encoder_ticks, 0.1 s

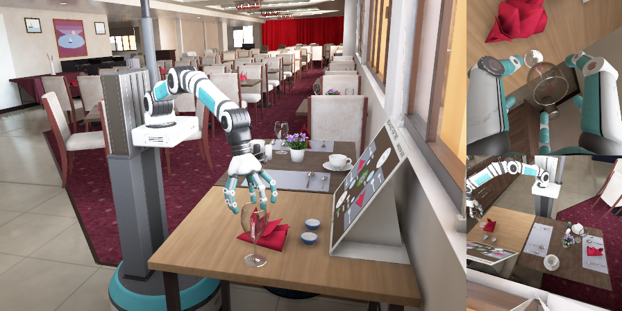R joints 45 62 46 0 54 36, 632 -565 187, 21 -21 -95, 13 -96 24, 116, tips 0 -66 147, 63 -21 147, 39 54 147, -39 54 147, -63 -21 146. Torso joints 674. Base. Camera 885 -1552 659, -28 91 -30, 96 28 -4
2556,2758,2573,2047,2660,2462,116,0,-66,147,63,-21,147,39,54,147,-39,54,147,-63,-21,146,674,0,0,2048

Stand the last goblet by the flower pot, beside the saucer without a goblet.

2557,2813,2523,2049,2651,2458,117,0,-67,147,63,-21,147,39,54,147,-39,54,147,-63,-21,146,674,0,0,2048
